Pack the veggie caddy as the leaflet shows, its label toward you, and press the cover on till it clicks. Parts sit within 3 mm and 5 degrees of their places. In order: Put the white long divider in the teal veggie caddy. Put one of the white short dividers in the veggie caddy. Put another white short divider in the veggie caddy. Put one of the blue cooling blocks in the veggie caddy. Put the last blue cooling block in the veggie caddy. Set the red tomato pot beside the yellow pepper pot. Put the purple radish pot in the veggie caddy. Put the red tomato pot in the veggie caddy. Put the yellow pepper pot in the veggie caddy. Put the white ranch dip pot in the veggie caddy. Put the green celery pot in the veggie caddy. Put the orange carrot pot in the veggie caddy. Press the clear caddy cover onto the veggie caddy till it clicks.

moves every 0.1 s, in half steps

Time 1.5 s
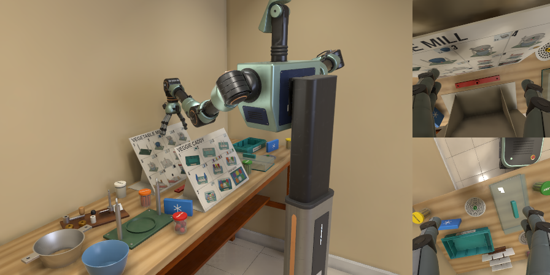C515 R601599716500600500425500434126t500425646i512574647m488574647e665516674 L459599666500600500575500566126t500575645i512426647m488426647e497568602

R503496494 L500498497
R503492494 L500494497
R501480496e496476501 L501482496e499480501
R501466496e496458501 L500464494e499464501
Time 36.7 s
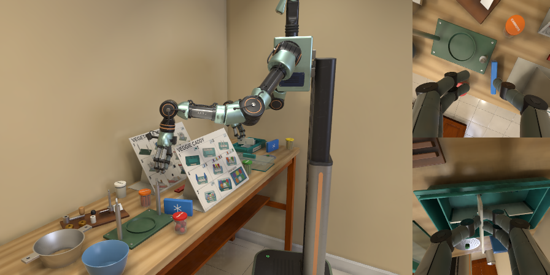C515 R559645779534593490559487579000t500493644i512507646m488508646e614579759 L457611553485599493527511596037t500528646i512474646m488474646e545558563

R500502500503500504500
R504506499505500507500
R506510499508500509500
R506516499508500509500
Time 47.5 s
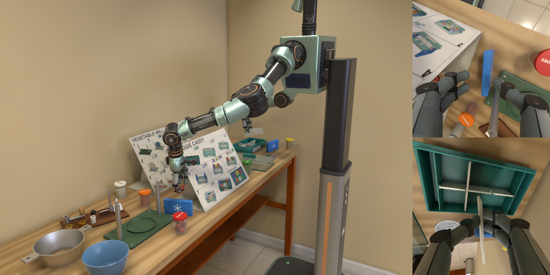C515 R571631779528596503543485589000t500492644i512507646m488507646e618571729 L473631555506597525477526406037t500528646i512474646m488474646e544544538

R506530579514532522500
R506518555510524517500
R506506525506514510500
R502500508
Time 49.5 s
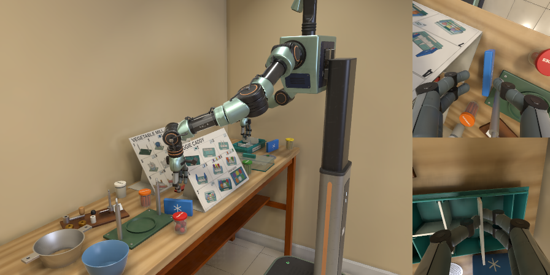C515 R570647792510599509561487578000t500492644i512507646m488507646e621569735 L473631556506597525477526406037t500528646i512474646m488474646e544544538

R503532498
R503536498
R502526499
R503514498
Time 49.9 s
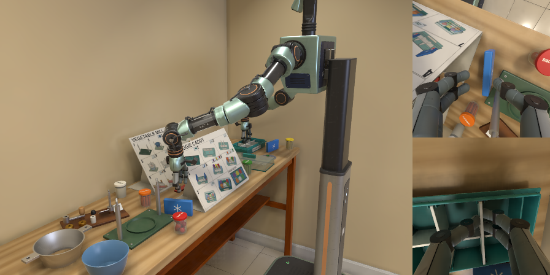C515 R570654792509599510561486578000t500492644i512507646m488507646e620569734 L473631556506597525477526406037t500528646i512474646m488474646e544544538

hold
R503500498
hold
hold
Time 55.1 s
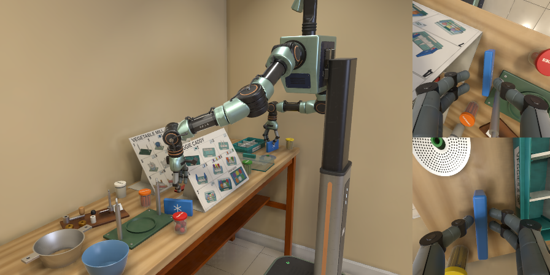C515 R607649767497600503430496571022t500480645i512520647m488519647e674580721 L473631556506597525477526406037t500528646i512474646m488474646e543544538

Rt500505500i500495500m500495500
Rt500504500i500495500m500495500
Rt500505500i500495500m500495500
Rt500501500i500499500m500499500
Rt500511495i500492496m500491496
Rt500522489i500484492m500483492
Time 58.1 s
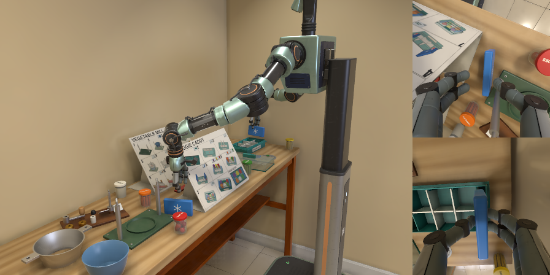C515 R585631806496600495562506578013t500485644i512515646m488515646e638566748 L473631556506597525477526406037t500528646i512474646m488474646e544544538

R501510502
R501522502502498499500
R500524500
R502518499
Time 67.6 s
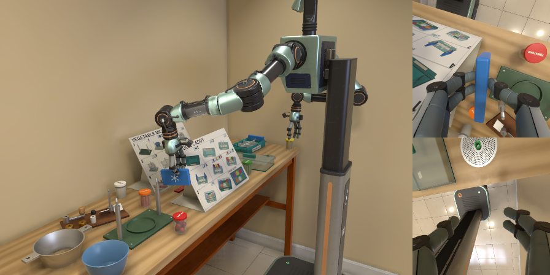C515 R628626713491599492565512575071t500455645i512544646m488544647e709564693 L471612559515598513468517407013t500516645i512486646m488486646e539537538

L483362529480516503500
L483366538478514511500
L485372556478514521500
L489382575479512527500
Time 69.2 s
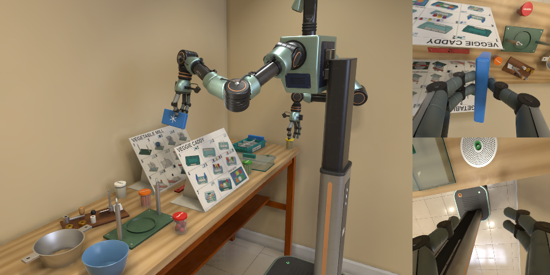C515 R628626713491599492565512575071t500455645i512544646m488544647e709564693 L472565601480598497448487416013t500516645i512486646m488486646e530540548

B500496492
B499488479
B498480464
B496471449
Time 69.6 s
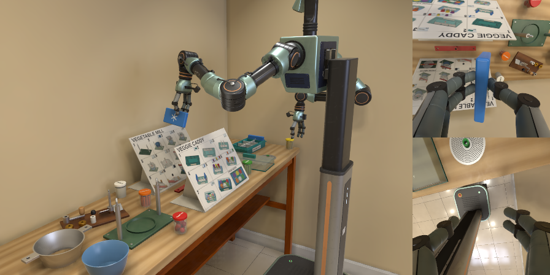C515 R636626716490599493570512570071t500455645i512544646m488544647e715564692 L472566615481598498442487420013t500516645i512486646m488486646e528540557

B495465438
B493459428
B493457424
B493457423
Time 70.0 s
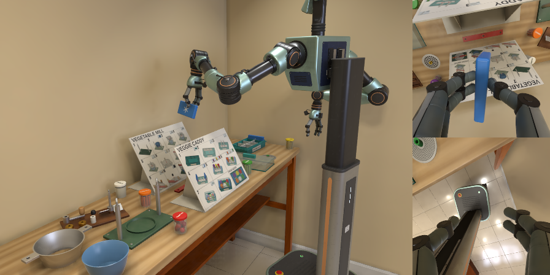C515 R666626727489599494583512555071t500455645i512544646m488544647e736564687 L485565662480598502427486433013t500516645i512486646m488486646e526540589

B493458424
B493462430
B495467439
L501498496 B496473451
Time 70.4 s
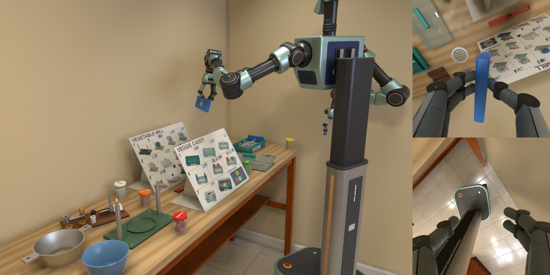C515 R694626730488599497592513538071t500455645i512544646m488544647e755564676 L504565700481598506416486448013t500516645i512486646m488486646e531540622

L498500496502500501500 B498480464
L496500495 B499489480
hold
hold
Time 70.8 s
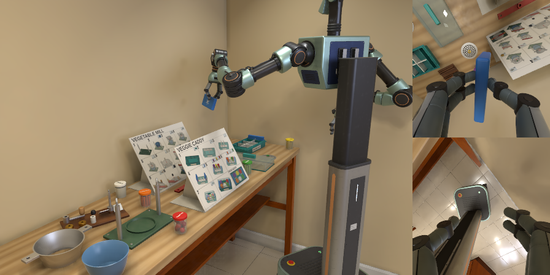C515 R701626730487599497594513533071t500455645i512544646m488544647e761564672 L510565710480598507413486453013t500516645i512486646m488486646e534540634

hold
hold
hold
hold
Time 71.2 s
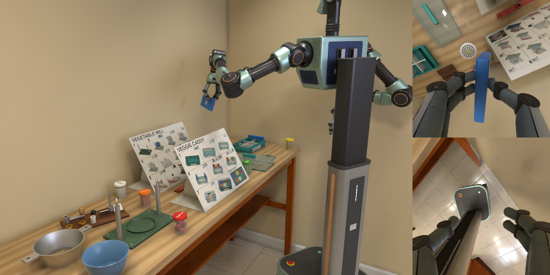C515 R700626729488599497594512533071t500455645i512544646m488544647e761564672 L508565709481598507413486452013t500516645i512486646m488486646e533540633

hold
hold
hold
hold
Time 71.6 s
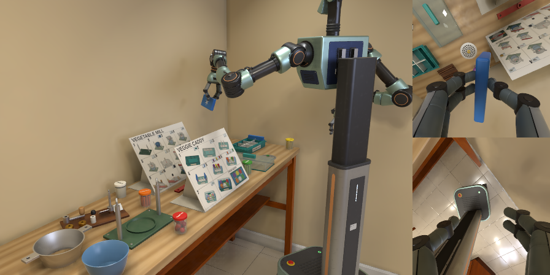C515 R700626729488599497594512533071t500455645i512544646m488544647e761564672 L509565709481598507413486452013t500516645i512486646m488486646e534540633

L493496508507490504500
L490502522514478508500
L498528545520468502500
L513558562524466493500
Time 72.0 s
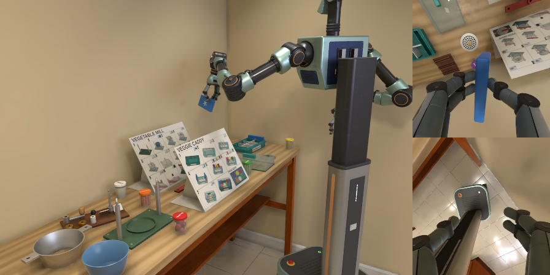C515 R700626729488599497594512533071t500455645i512544646m488544647e761564672 L507569715478597513422491438013t500516645i512486646m488486646e535544636

L535582572523474483500
L553590566517486478500
L565592559510494474500
L573592554508498473500
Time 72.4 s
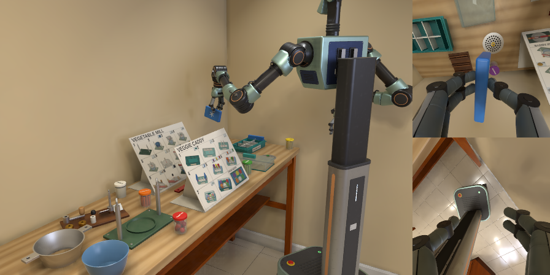C515 R700626730488599497594512533071t500455645i512544646m488544647e761564672 L518588729492597522429510430013t500516645i512486646m488486646e546561646

L580588554508500473500
L585586550506500473500
L589584550505500475500
L588578547504500477500
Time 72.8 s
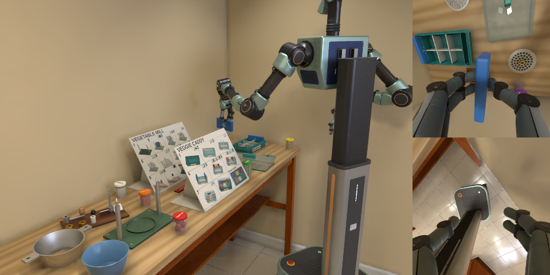C515 R700626730488599497594512533071t500455645i512544646m488544647e761564672 L535607740510596526433526431013t500516645i512486646m488486646e560573655

L590576548503500479500
L590576548499498481500
L584576547498496487500
L572570543495492493500
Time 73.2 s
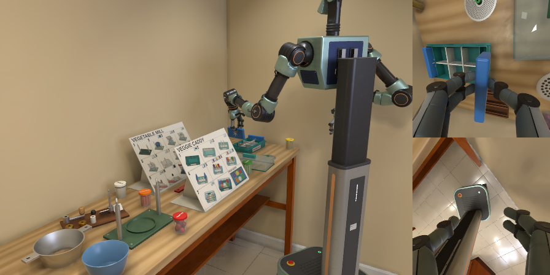C515 R700626730488599497594512533071t500455645i512544646m488544647e761564672 L553623751521594526437533429013t500516645i512486646m488486646e575580665

L549558534494490499500
L525542525494490506500
L505522512496494507500
hold
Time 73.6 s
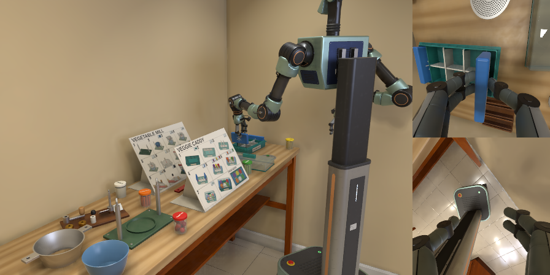C515 R701626730488599497594512533071t500455645i512544646m488544647e761564672 L557631756518596523441529425013t500516645i512486646m488486646e584581672

hold
hold
hold
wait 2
L499498497
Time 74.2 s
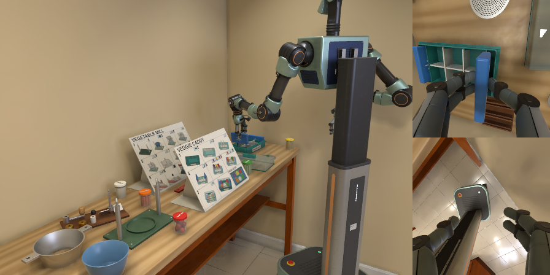C515 R701626730488599497594512533071t500455645i512544646m488544647e761564672 L557631756518596523441529425013t500516645i512486646m488486646e584581672

hold
hold
L500496496
hold
L501504498499498502500
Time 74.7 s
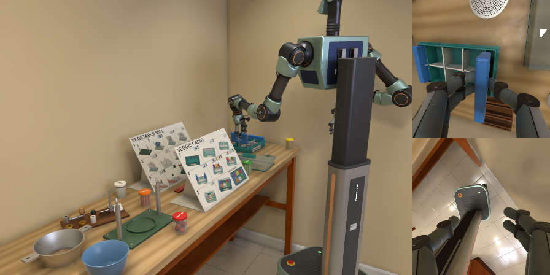C515 R701626730488599497594512533071t500455645i512544646m488544647e761564672 L557631755518596523441529425013t500516645i512486646m488486646e583581672

L500516500494498506500
L502522501494498506500
L500522500
L500516500
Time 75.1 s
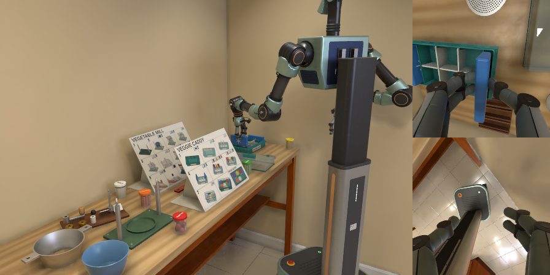C515 R701626730488599497594512533071t500455645i512544646m488544647e761564672 L557636756515597520441525423013t500516645i512486646m488486646e585581673

L499510497i500520491
L498504495
L496500491
L497500494499500502500
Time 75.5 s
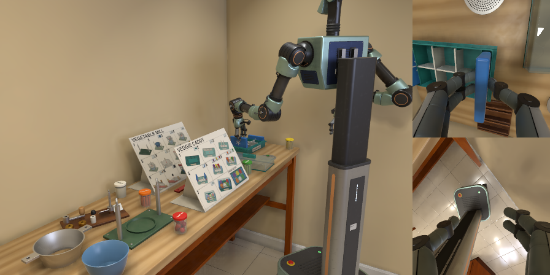C515 R700626730488599497594512533071t500455645i512544646m488544647e761564672 L556637755515597520441525423013t500516645i512486646m488486646e585581673

L499502497495500504500
L503508502492500507500
L506514506491500509500
L506520506491500509500
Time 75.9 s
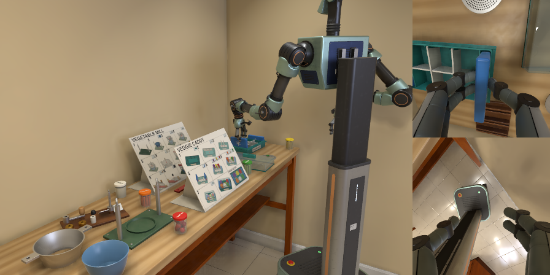C515 R701626730488599497594512533071t500455645i512544646m488544647e761564672 L557639756511598516440519422013t500516645i512486646m488486646e587581676

L505528503492500507500
L504532500
L503530499
L501522498
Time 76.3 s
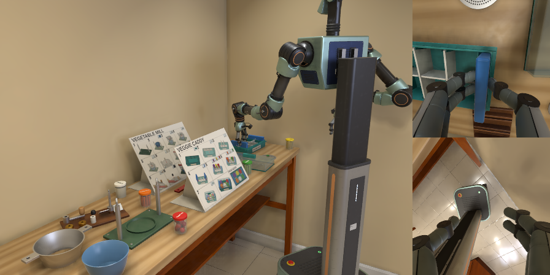C515 R701626730488599497594512533071t500455645i512544646m488544647e761564672 L558646756509599512440514422013t500516645i512486646m488486646e588580679

L499512497
L501504498
hold
hold
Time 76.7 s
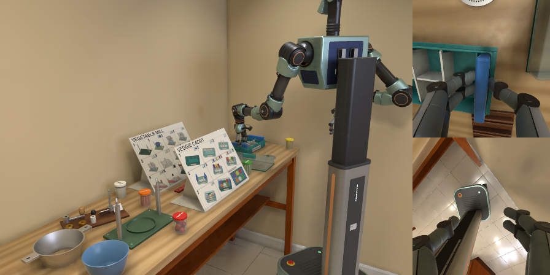C515 R701626730488599497594512533071t500455645i512544646m488544647e761564672 L558648756509599512440515422013t500516645i512486646m488486646e588580679

L499498497
hold
R500504500502494501500 Lt500485494i500510497m500511496
R503516504506484501500 Lt500501500i500501500m500501500
R503530502507472499500 Lt500502500i500499500m500499500
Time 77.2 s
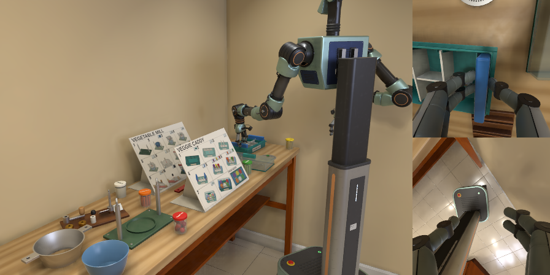C515 R701628730487599499591512540071t500455645i512544646m488544647e761564672 L557648756509599512440515422016t500518645i512485647m488485647e588580679

R507540492508462498500 L501496498t500502500i500498500m500498500
R508540486506462497500 L499484497t500503500i500496500m500496500
R511532485505470496500 L499462497t500507500i500490500m500490500
R509520491502480497500 L495438497t500516500i500483500m500483500
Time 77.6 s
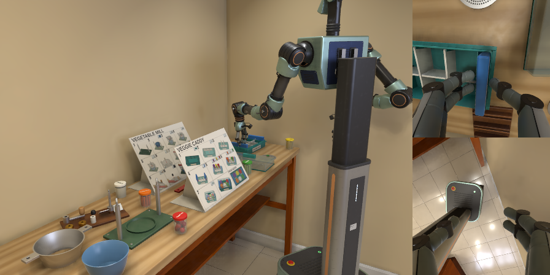C515 R702636728490599500579508561071t500455645i512544646m488544647e756565666 L557643756508599512440515422028t500524645i512479647m488479647e588580678

L490416497502500501500t500523500i500477500m500477500
L474400493505500503500i500480500m500480500
L453394485508498507500
L440394480510500508500
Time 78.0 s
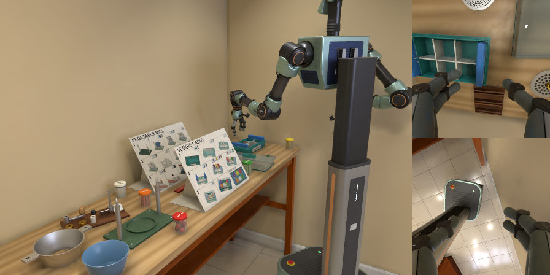C515 R703637729490600499577508563071t500455645i512544646m488544647e755565666 L550623755505599516440516422069t500544645i512457647m488457647e584580676

L439390478510502510500
L444388473511504513500
L452388471510504515500
L459392470510504515500
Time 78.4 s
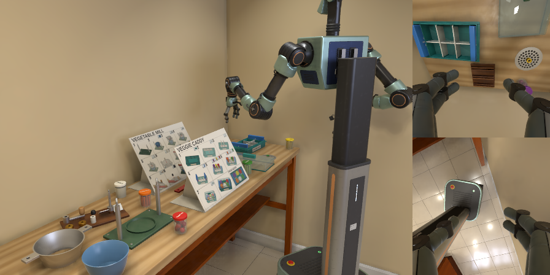C515 R703636728490600499577508563071t500455645i512544646m488544647e755565666 L539601749496597524436516425071t500544645i512456647m488456647e573578671

L468396471509504517500
L477412471507506516500
L486434476505506512500
L491460483
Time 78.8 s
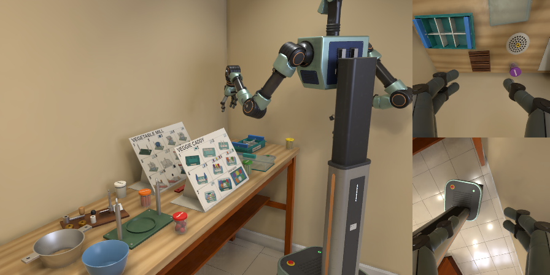C515 R703636728490600499577508563071t500455645i512544646m488544647e755565666 L535585744488595529432513428071t500544645i512456647m488456647e564574666

hold
hold
hold
L503498499
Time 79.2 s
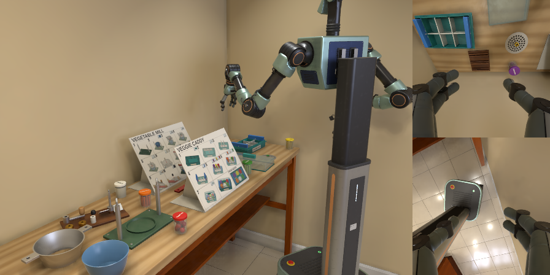C515 R703636729490600499577508563071t500455645i512544646m488544647e755565666 L534584744488595528432513428071t500544645i512456647m488456647e563573666

hold
hold
R500498496
hold
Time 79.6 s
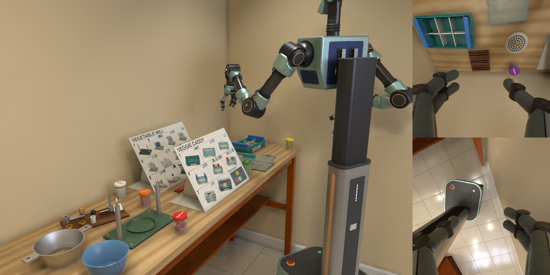C515 R703636728490600499577508563071t500455645i512544646m488544647e755565666 L534584744488595528432513428071t500544645i512456647m488456647e563573666

hold
hold
B500501500
B499504502
B498509504
